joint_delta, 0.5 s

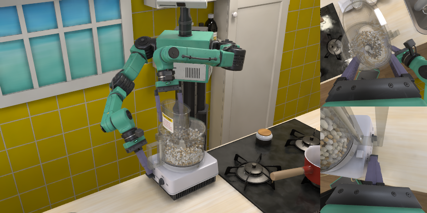R joints 59 15 -49 39 -104 62 -41, 624 -26 77, 27 51 -81, 76 -64 -15, 0. L joints 102 17 -84 70 -108 98 77, 546 46 279, 38 20 -90, 46 -89 0, 70. Torso joints 849. Camera 1640 323 897, -86 -25 -45, -26 96 -3

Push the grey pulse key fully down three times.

R511510496523498519523500 L500500500501500500501497
